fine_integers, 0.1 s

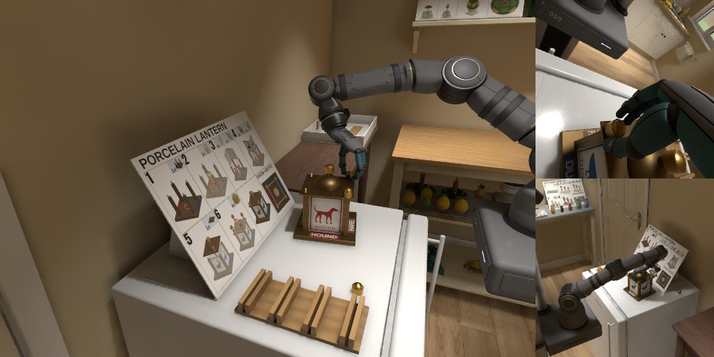R 481 43 135, 0 1 -100, -82 57 0, 29, tips 12 19 105, 18 60 105, 3 60 105. Base. Camera 343 825 459, 39 -83 -40, -91 -41 -3
48063,4306,13455,-14540,27778,44,2857,1234,1866,10459,1799,5957,10532,347,6009,10533,0,0,0

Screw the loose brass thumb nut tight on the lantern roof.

48080,4333,13361,-15834,27140,-32,2869,1250,1820,10456,1802,5961,10530,349,5999,10533,-15,17,4
